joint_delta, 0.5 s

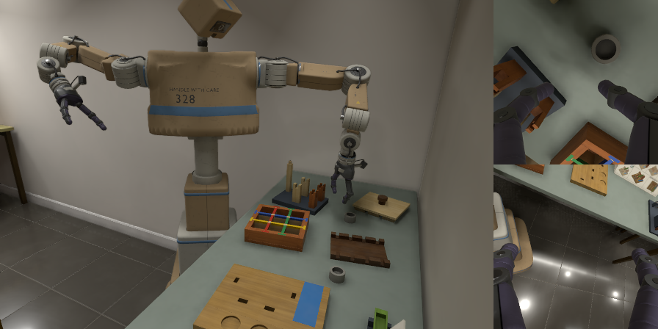R joints 67 131 -66 140 -35 37 137, 228 -367 382, 46 58 -67, 89 -33 32, 126, tips 0 -74 146, 0 74 147. L joints 88 77 -123 102 -66 -4 -53, 208 509 98, -18 2 -98, 96 22 -17, 50, tips 0 34 146, 0 -33 146. Torso joints 616. Base. Camera 1258 63 596, -94 8 -33, 8 100 1

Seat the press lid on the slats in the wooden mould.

L469523498360471428538501t500501500i500499500 B500500500
